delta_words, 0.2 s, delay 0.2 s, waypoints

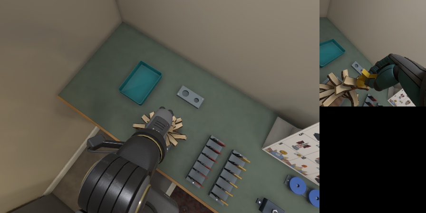R -1 375 41, 0 100 1, 57 0 82, 7, tips 12 28 104, 17 47 105, 3 47 105. Base. Camera 729, 0 97 23, 100 0 0

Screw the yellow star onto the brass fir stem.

R down 4 cw 2 close 7t503519492i499488494m501494497 B501500500
